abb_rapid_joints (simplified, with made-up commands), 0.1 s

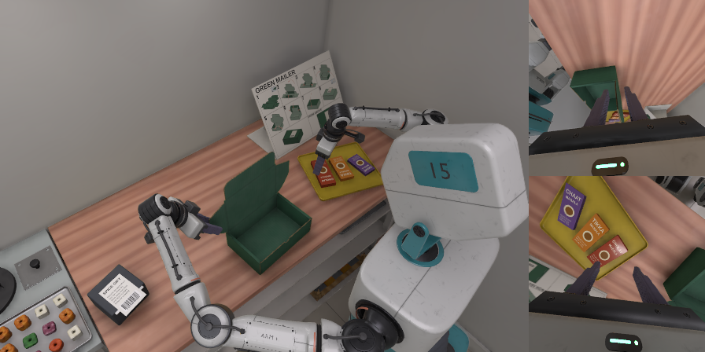R joints 100 48 -86 98 87 -97 35, 519 -264 116, 19 -8 -98, -23 96 -13, 78. L joints 87 38 -63 59 108 -99 -65, 573 203 157, -4 -57 -82, 100 -4 -2, 37. Torso joints 312. Base. Camera 2 571 1108, 47 -48 -74, -72 -69 0
T_ROB_R: MoveAbsJ [99.7,48.2,-86.2,97.9,86.6,-96.6,34.8], v10, fine, tool0;
T_ROB_R: g_MoveTo 78.3;
T_ROB_L: MoveAbsJ [86.9,37.8,-62.7,59.0,108.0,-98.8,-65.3], v10, fine, tool0;
T_ROB_L: g_MoveTo 36.6;
Set_torso [311.6];
Set_base [0.0,0.0,0.0];

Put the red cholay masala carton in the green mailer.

T_ROB_R: MoveAbsJ [98.8,48.7,-85.7,95.8,85.7,-97.3,48.2], v150, fine, tool0;
T_ROB_L: MoveAbsJ [86.9,37.9,-62.7,59.0,108.1,-98.7,-65.1], v20, fine, tool0;
Set_base [0.0,0.1,0.0];
